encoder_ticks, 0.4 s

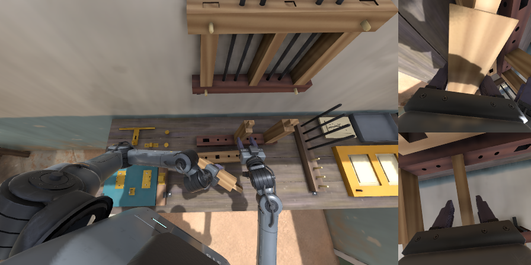R joints -11 15 -16 121 -21 -42 18, 480 -79 174, 74 45 -50, -51 86 1, 52. L joints 16 24 -61 125 -62 -75 35, 283 -29 112, 37 -32 -87, 91 -5 40, 64. Torso joints 557. Base. Camera 207 26 812, 30 16 -94, 48 -88 0
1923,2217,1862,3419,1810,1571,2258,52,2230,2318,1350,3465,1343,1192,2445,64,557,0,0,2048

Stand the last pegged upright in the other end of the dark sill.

1923,2217,1863,3419,1807,1571,2260,52,2545,2443,1023,3495,1715,1306,2141,54,556,0,0,2048
